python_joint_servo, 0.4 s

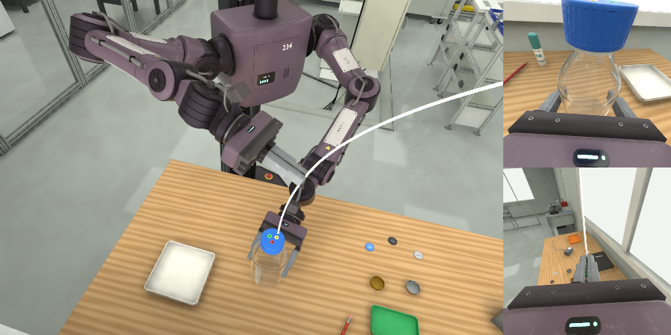R joints -8 116 19 107 -13 11 116, 628 -280 407, 85 45 -26, 47 -88 0, 2. L joints 80 -8 -107 58 -7 -8 -87, 615 -300 59, 47 -77 -42, -85 -52 0, 84. Torso joints 676. Camera 870 -522 787, -57 35 -74, 49 87 4
right.servo_j([-0.135, 2.031, 0.332, 1.868, -0.227, 0.199, 2.025])
right.gripper.move(0.002)
left.servo_j([1.399, -0.131, -1.862, 1.007, -0.119, -0.132, -1.521])
left.gripper.move(0.084)
torso.move(0.676)

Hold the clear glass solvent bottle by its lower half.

right.servo_j([-0.131, 2.017, 0.320, 1.880, -0.226, 0.190, 2.010])
right.gripper.move(0.004)
left.servo_j([1.400, -0.132, -1.863, 1.006, -0.120, -0.133, -1.521])
left.gripper.move(0.060)
